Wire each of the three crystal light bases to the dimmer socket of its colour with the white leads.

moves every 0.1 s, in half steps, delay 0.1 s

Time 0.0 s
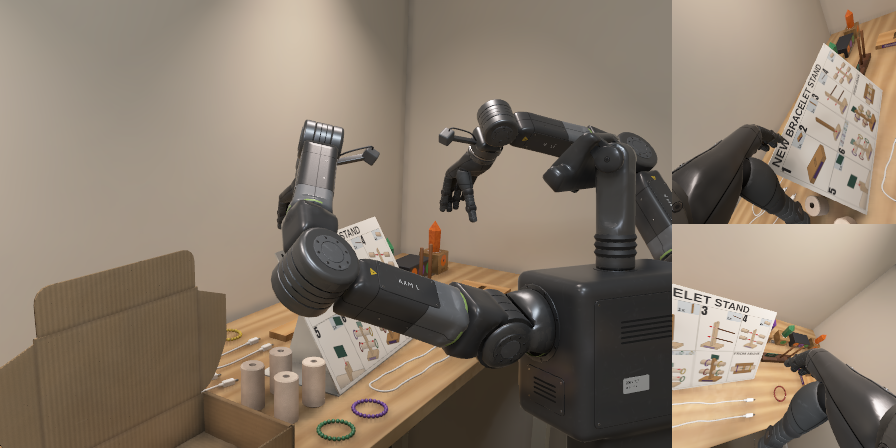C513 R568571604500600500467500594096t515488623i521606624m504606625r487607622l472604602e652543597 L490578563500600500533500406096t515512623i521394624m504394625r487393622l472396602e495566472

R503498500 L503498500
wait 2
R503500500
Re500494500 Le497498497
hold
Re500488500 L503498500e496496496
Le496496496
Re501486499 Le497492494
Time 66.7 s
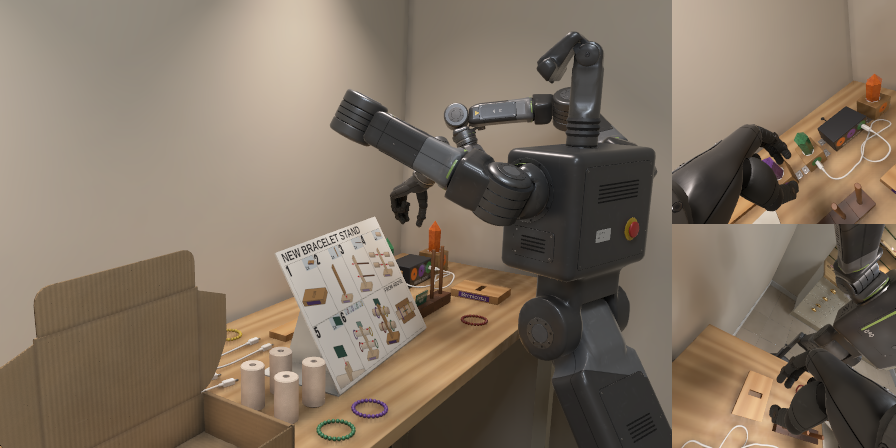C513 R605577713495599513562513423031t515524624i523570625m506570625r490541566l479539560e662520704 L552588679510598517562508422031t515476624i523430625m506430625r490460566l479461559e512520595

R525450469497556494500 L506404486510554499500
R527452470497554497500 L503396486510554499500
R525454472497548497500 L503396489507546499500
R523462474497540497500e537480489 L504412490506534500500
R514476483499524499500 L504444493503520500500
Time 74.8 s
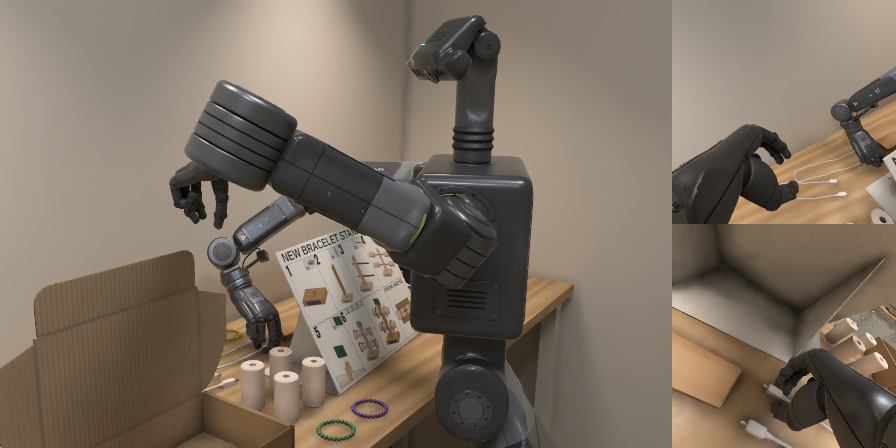C513 R463648602501600506576503435017t515529624i524566626m506557625r490540566l478539559e503559630 L446562537503596526580514441031t515476624i523430625m506430625r490460566l479461559e475517431

Rm500496500
Rm500496500
Rt500505499i499497499m500499499
Rt501511497i499494498m500498498r500500498l501500498
Rt501515496i499492498m500496497r500500497
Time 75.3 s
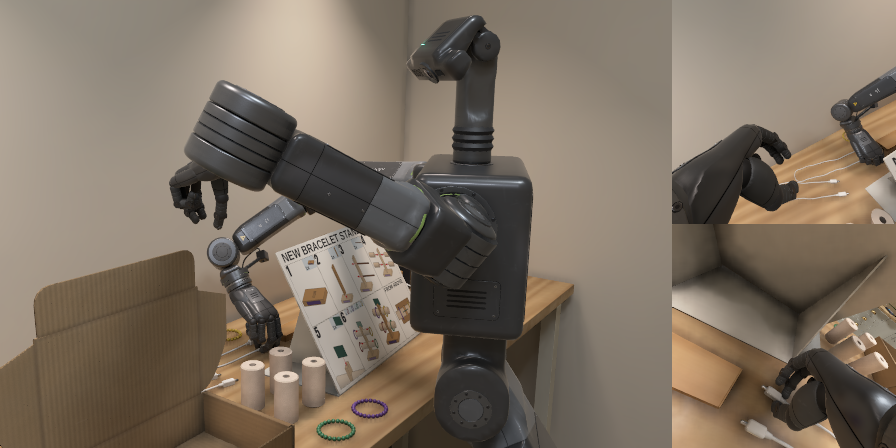C513 R463648603501600506576503435011t515532624i523563625m506553624r490540565l478539559e503559630 L446562537503596526580514441031t515476624i523430625m506430625r490460566l479461559e475517431

Rm500495498l501500497
Rt500509497m499493497r500500497
Rt500511497m499494498r500500497l501500498
Ri499497500r500500497l501500498
Rr500500497l500500498
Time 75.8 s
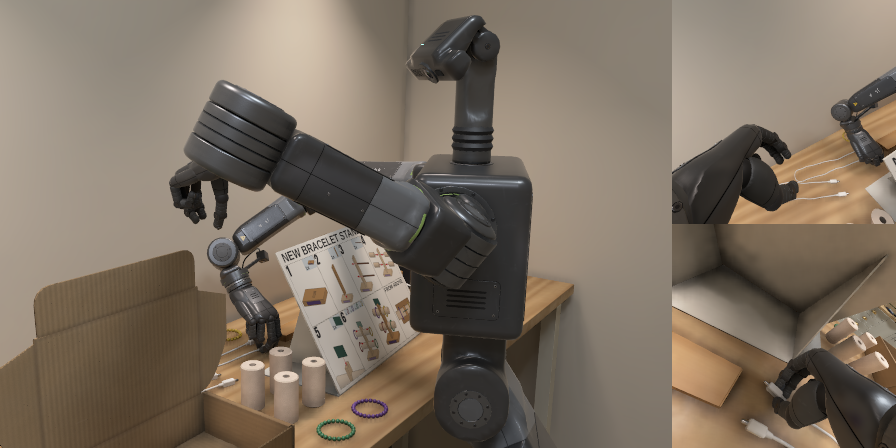C513 R463648603501600506576504435006t516535623i523560624m506553624r490540561l479539555e503559630 L446562537503596526580514441031t515476624i523430625m506430625r490460566l479461559e475517431

Rt500512496i500496499m500494497l500500498
Rm500493497r500501497l500500498
hold
R503498500
Ri499496499r499501499l500501499
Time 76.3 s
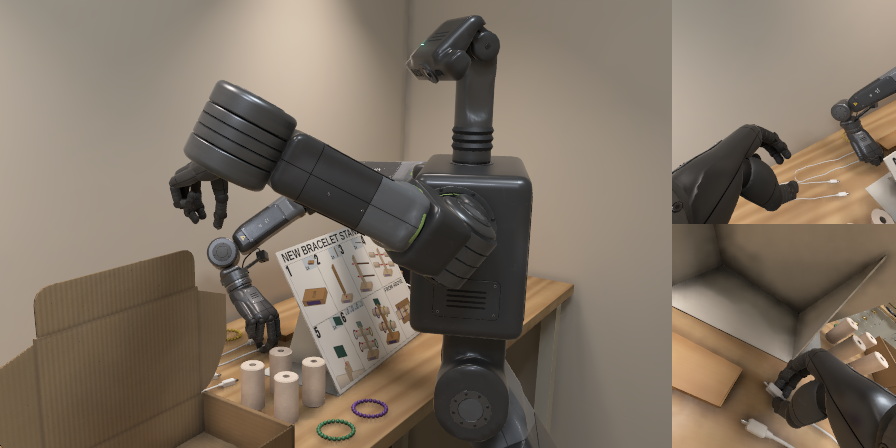C513 R463648603501600506576504435006t516535624i524559624m506553625r490541557l479539553e503559630 L446562537503596526580514441031t515476624i523430625m506430625r490460566l479461559e475517431

hold
hold
Rr500501499l500501499
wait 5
R501496499t500511497m499494498r500501500
Rt500504499i500500499m500501499r500498502l500500503
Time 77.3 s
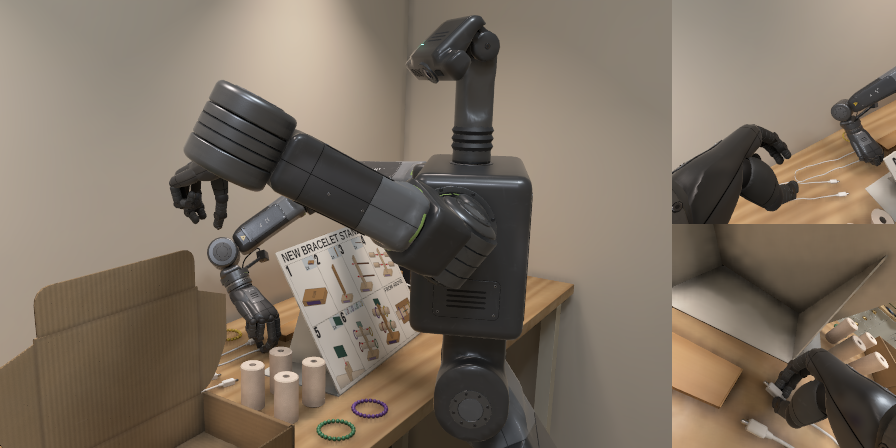C513 R463648603501600506576503435006t516535624i523559625m506553625r490542556l478541551e503559630 L446562537503596526580514441031t515476624i523430625m506430625r490460566l479461559e475517431

Rt499497500i500504500m500509500r500498505l501498507
Rt499494501i501505501m500511500r500498509
Rt499493501i501504501m500510501l500499503
Rt500496501m500505501l500500502
Rm500502500l500500502
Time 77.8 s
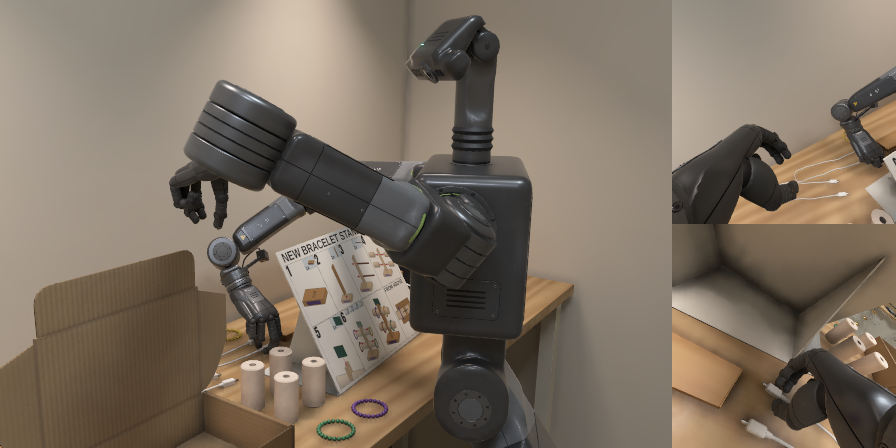C513 R463648603501600506576503435020t515529624i524565625m506564625r490540565l478539557e503559630 L446562537503596526580514441031t515476624i523430625m506430625r490460566l479461559e475517431

R504496501496504501500r500500501
R506496506490510501500
R507498507490512501500
R506502503493508501500
R504504499m500499500
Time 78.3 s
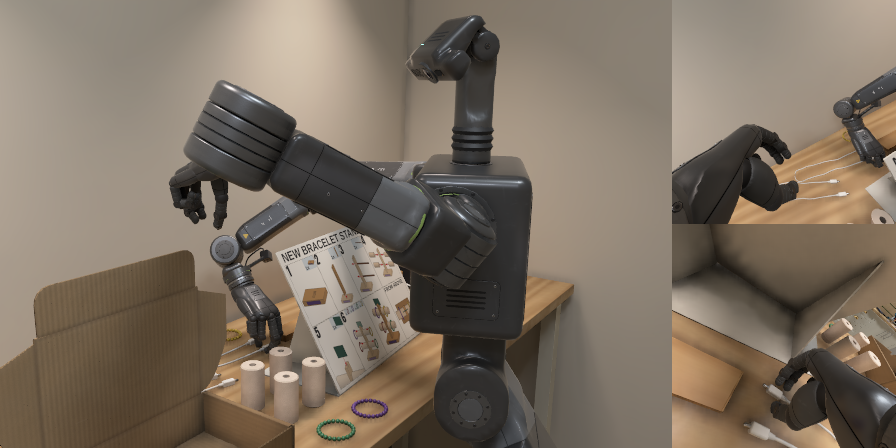C513 R464648603500600501572501431022t515529625i524565625m506565625r490540566l478539559e506559633 L446562537503596526580514441031t515476624i523430625m506430625r490460566l479461559e475517431

hold
R501500499
Rt499501499
hold
Rt499504500i499497500m500498500
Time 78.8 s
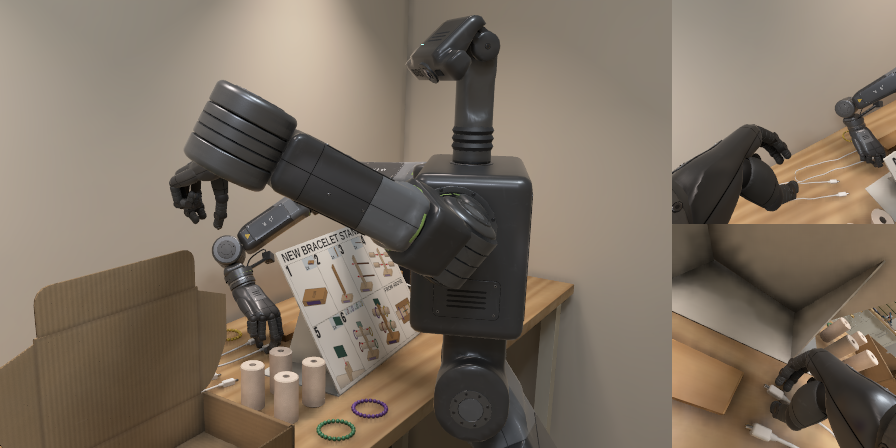C513 R464648603500600500572500430021t515529624i524565625m506564625r490540566l478539559e506560633 L446562537503596526580514441031t515476624i523430625m506430625r490460566l479461559e475517431

Rt500504500i499495500m500495500
Rt500504500i500495500
Rt500505500i500495500m500495500
Rt500505500i500495500m500495500
Rt500505500i500494500m500495500
